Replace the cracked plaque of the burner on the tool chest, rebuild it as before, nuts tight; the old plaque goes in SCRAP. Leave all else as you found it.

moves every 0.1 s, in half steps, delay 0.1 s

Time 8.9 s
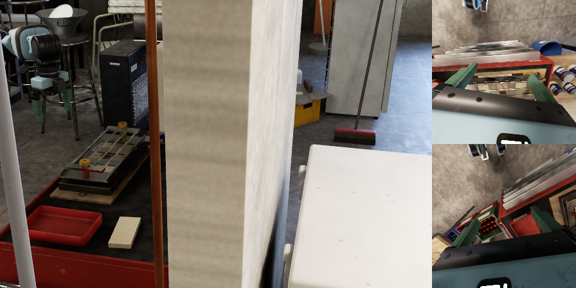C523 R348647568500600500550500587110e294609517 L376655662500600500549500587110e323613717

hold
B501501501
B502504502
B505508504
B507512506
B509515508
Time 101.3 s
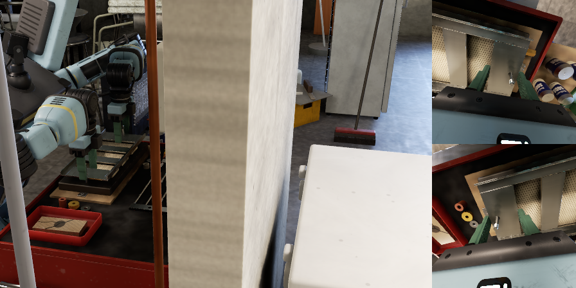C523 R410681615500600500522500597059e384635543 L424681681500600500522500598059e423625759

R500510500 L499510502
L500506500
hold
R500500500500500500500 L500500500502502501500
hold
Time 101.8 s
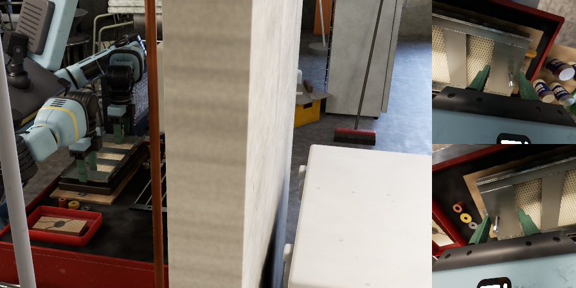C523 R410683615500600501522499597059e384636543 L424683681500600500522500598059e423626759

hold
hold
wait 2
R503498499497500501512 L500500500501502498512
R503496499 L500496500
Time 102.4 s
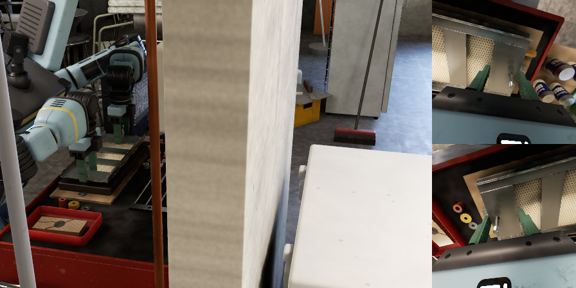C523 R410683615500600501522499597059e384636543 L424683681500600500522500598059e423626759

R500478500 L500478500
R498456499 L500456500500500500500
R498438499 L500440500
R498436496500500500461 L503436499500504500463
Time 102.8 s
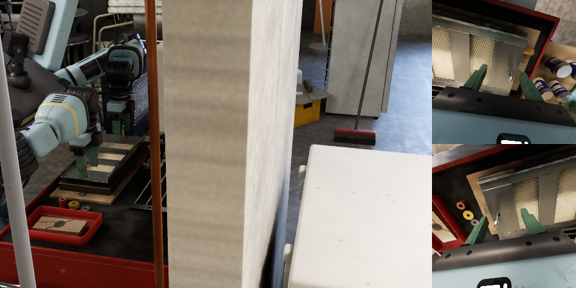C523 R410676615500600500522500597071e384632544 L424676681500600500522500597071e421623759

R484450473 L525450502500530500500
R468470446e452490460 L548468503500558500500e505506496
R458486425e434502443 L564484504500578500500e511516490
R453500417e426518438 L572496503501588498500e515524491
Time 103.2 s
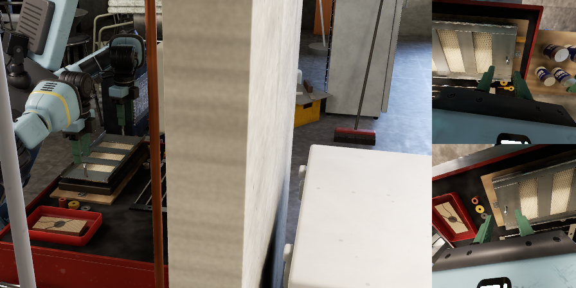C523 R406667609500600500523500597039e378630540 L429667681500600500543500590034e422622758

R456522424e428532442 L575502506501592498500e516528489
R465546437e438538453 L577500507498592499500e515526488
R481568464e460540469 L578500505498592499500e515520484
R493576488 L575504506501592498500
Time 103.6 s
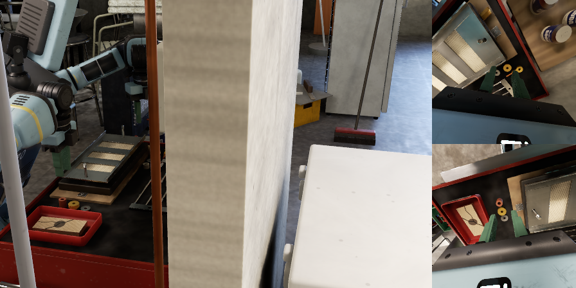C523 R397672593500600500522500597032e362636527 L445666682500600500590500543034e425628756

R500566500 L566526505501582498500
R502546501 L554552504498566499500
R500524500 L532568502498540499500
L512574500e505530508
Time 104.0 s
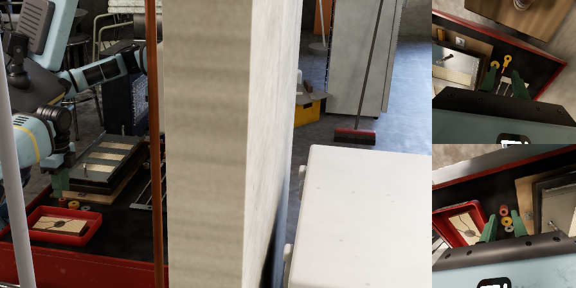C523 R396685591500600500522500597032e361643525 L460672683499600500599501484034e429634752

R500500500 L500564500
R500500500 L499546502
L500526500
hold
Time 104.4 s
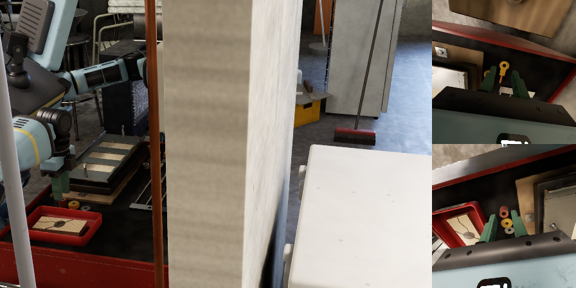C523 R396686591500600500522500597032e360643524 L461685684500600500598500478034e429640754

hold
hold
R500518500500498500500 L500514500
R499532502 L499530502
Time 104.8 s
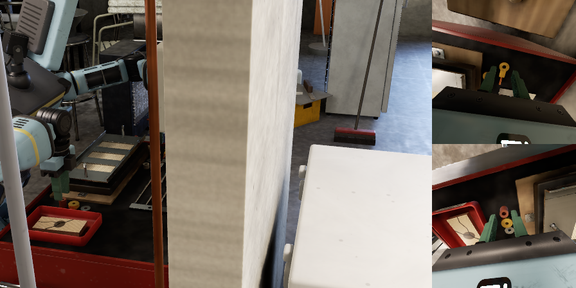C523 R396687591500600500522500597032e360643524 L461687684500600500598500478034e429641754

R499524502 L501536503
R500508500 L502530501
L500518500
hold
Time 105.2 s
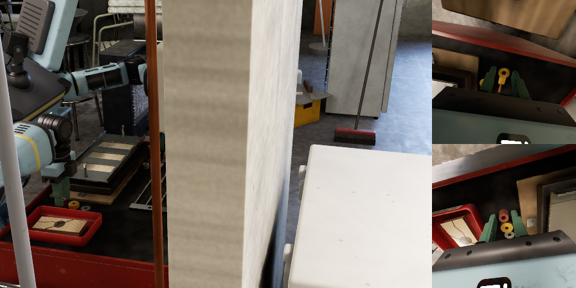C523 R396691591500600500522500598032e360646524 L461694684500600500598500478034e430644755

hold
R500500500500500500484 L500498500500498500485
hold
L500500500
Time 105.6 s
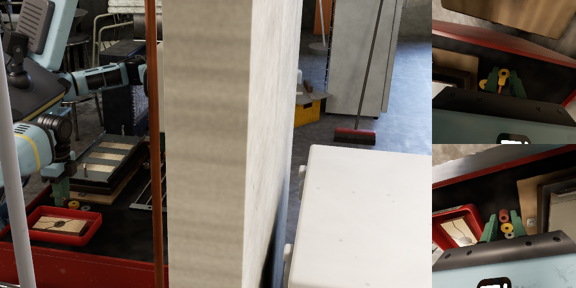C523 R396691591500600500522500598022e360646524 L461694684500600500598500479024e430644755

hold
R500494500 L500496500500502500494
R500470500500500500495 L500472500
R500442500 L500440500
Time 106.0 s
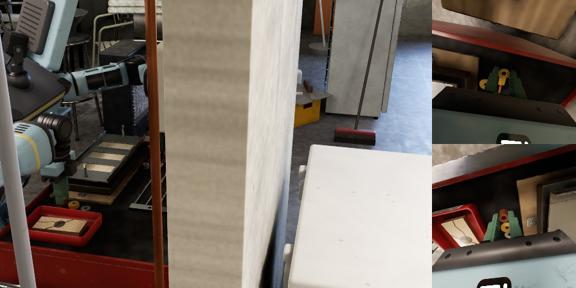C523 R396688591500600500522500598019e360645524 L461691684500600500598500478023e430644754

R500416500e502456508 L497412501e494454491
R501402506e507446514 L491400499e491448492
R516406527 L465406499e488454500
R531424551 L435428501e485466512
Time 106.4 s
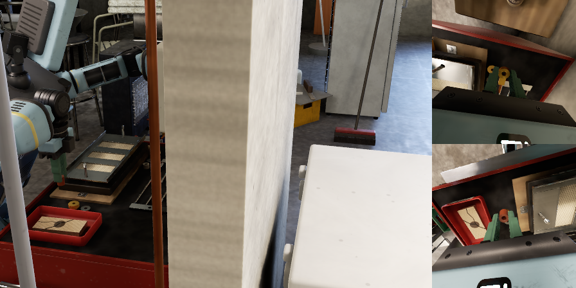C523 R397671593500600500522500598019e361637526 L460674684500600500598500479023e429636753

R545456574 L410458503e483478522
R553486584 L395482504e484486525
R543512566 L390496500e483484522
R526526541 L395504501
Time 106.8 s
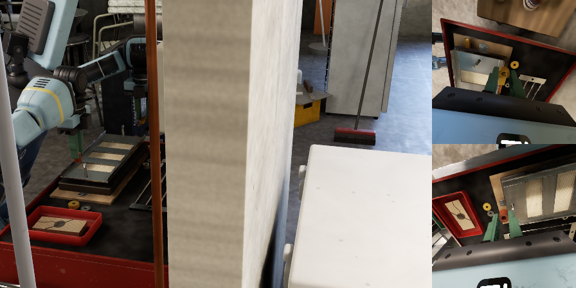C523 R407664610499600499522501598019e379628541 L437666684501600500598499479023e424629758

R511520516 L417514499502500501500
L451524499
L478520500
hold
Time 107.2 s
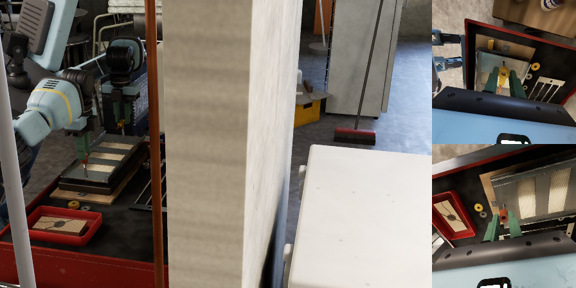C523 R409666612500600500522500598019e381629542 L424669684501600501598500478023e423629760

hold
L499500497
hold
R500502500 L501502498500502500500
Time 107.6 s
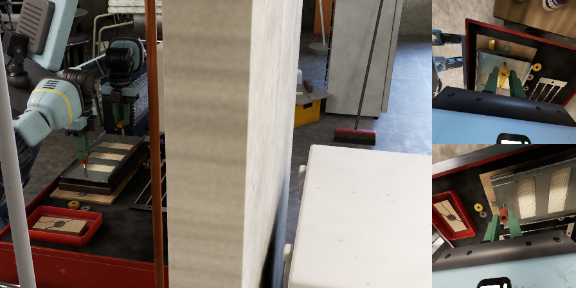C523 R409666612500600500522500598019e381629542 L424669684500600501598500479023e424629760

R500506500 L501504498
R501518498 L500518500497502501500
R501532498 L500532500
R500540500 L500542500
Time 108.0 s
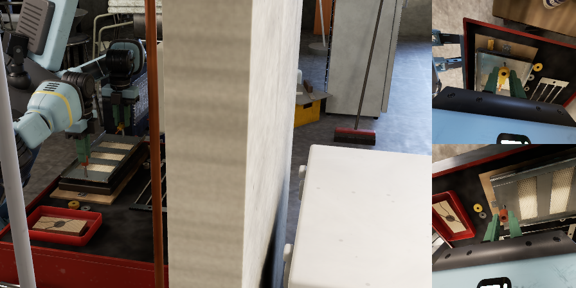C523 R409670611500600500522500598019e381631542 L424673684500600500597500477023e424632761

R500540500 L501540498
R498534499 L498532499
R500524500 L498524499
R500512500
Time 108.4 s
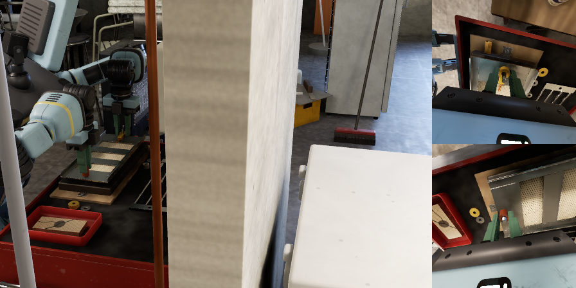C523 R409677611500600500522500598019e381634541 L424680684500600500597500477023e425635761

L500504500500500500500
hold
hold
R500502500500500500513 L500500500500500500511
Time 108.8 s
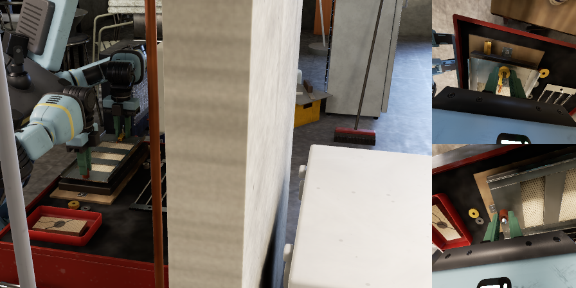C523 R409678611500600500522500598019e382635541 L424681684500600500597500477023e425636761

hold
hold
hold
R500492500 L500490500
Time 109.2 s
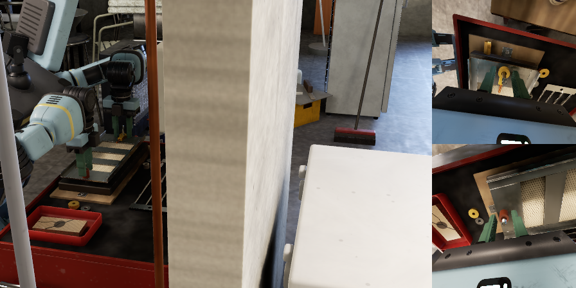C523 R409678611500600500522500598032e382635541 L424681684500600499597500477034e425636761

R500478500 L500472500e495478497
R500464500 L500454500
R499456502 L500442500
R514460493500500500504e495480504 L508448488502484501497
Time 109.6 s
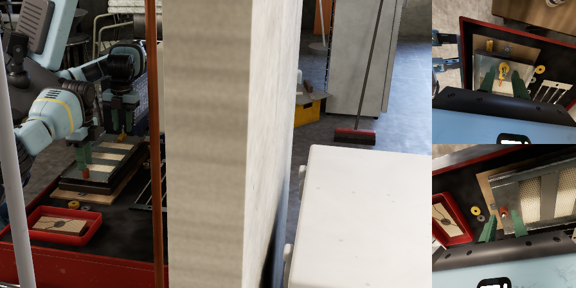C523 R409673611500600500522500598032e381633541 L424674684500600499597500477034e424632761

R546468477e496488502 L522462469502456501500
R573480461e503502502 L535478453502432501500
R589492455e510508507 L542490442500416500500
R593510455500500500500e513516506 L545500438500408500500
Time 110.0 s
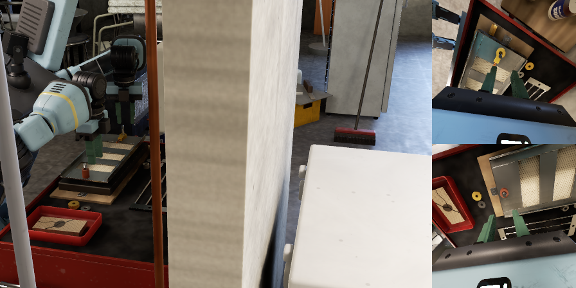C523 R420666606500600500522500598036e381631542 L430666676500600500599500515031e425626754

R590528456e518522509 L545502438500408500500
R587540458e518524509 L545500438500408500500
R584550459 L544500440500408500500
R583554461 L541512443500414500500
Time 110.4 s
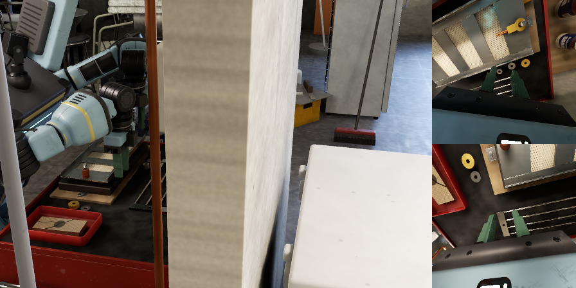C523 R439673596499600500522500598036e385635544 L439666663500600500566500575031e427621741

R579560463 L537538450500424500500e508500451
R566558469 L527562465500446500500e510512466
R542552479 L513574484500474500500e512526489
R520538491 L502572497e513530499
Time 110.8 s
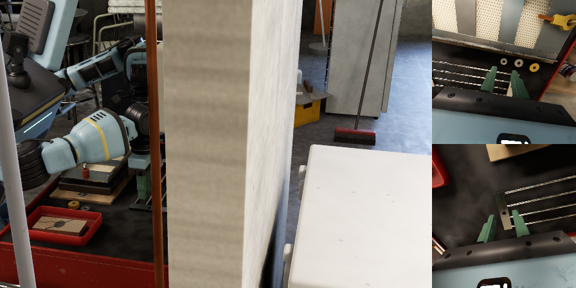C523 R455686588499600500522500598036e390642548 L447678654500600501522499598031e430623729

R507516500 L497556501498500499500e509524504
L498536499
R500502500
L500502500
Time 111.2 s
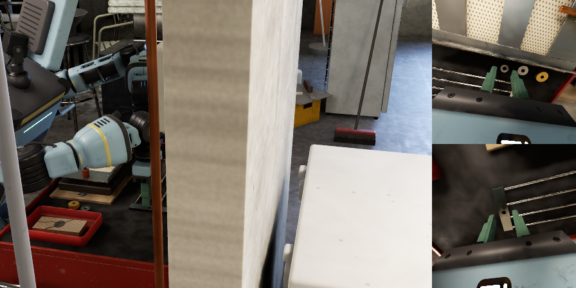C523 R456688588500600500522500598036e391643548 L446687654500600500522500598031e431626730

hold
hold
L500514500
L500528500
L501532503
